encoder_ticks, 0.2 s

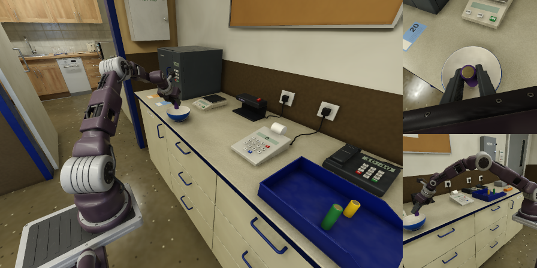R joints -61 55 -16 63 3 22 15, 580 501 129, 52 43 -74, 64 -77 0, 25. Camera 160 -386 509, 48 71 -53, 83 -56 0
1351,2672,1870,2763,2086,2300,2215,25

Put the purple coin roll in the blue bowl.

1353,2711,1870,2741,2086,2284,2224,0
